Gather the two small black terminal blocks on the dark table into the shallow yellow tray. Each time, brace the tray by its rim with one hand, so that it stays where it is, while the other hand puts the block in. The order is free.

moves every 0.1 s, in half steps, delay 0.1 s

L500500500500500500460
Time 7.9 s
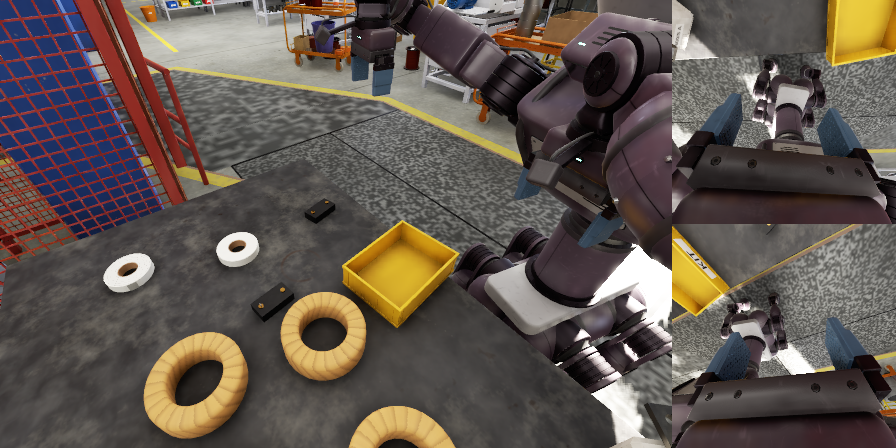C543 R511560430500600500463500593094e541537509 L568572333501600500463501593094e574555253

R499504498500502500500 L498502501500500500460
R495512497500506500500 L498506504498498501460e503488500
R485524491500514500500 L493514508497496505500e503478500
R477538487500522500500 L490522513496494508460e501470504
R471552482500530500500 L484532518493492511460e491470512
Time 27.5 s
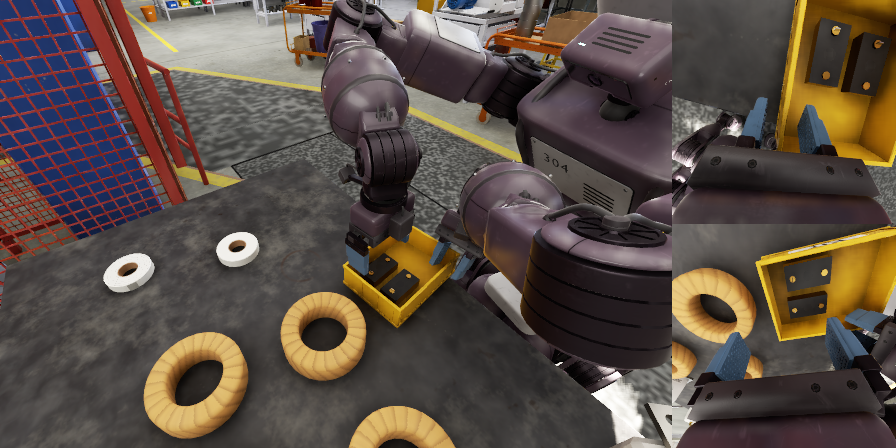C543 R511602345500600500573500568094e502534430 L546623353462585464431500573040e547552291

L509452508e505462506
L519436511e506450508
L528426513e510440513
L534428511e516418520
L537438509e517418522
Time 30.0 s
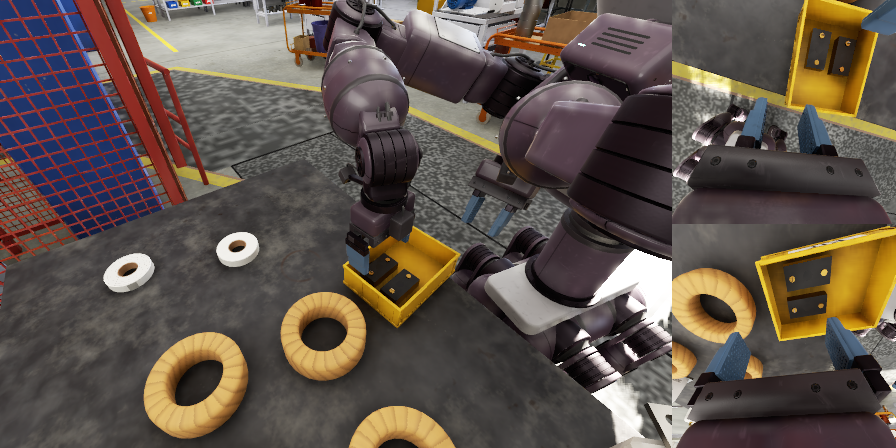C543 R511602345500600500573500568094e502534430 L557599357462585464431500573040e551530296

done
